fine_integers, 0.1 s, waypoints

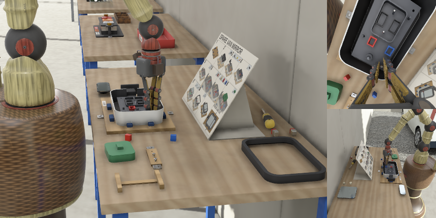R 404 -145 59, 0 0 -100, 99 15 0, 13. Base. Camera -467 -1617 658, 50 80 -33, 85 -53 1
40437,-14490,5927,-20521,-23767,18,1260,0,0,0

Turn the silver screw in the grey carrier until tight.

40208,-14701,5942,-13715,-28238,25,1264,57,33,1
